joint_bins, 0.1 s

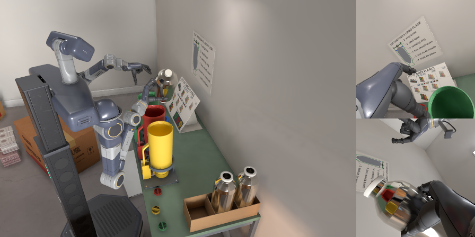R joints -4 -2 -21 137 -20 -22 -52, 455 -93 1157, 95 -28 10, 18 82 54, 96, tips 16 -10 124, 21 100 126, 4 101 126, -12 101 122, -28 98 106. L joints 57 74 -59 120 46 -80 48, 519 195 1099, 41 -12 -90, -91 3 -42, 96, tips 15 13 123, 23 -103 125, 6 -106 125, -10 -40 66, -21 -39 60. Torso joints 540. Base. Camera -240 -1033 1779, 54 62 -57, 76 -64 2

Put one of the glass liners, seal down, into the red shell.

127 142 110 126 118 98 118 215 128 128 128 128 128 128 128 128 128 128 128 128 128 126 129 128 128 128 128 128 128 128 255 128 128 128 128 128 128 128 128 128 128 128 128 128 128 128 128 128 128 128
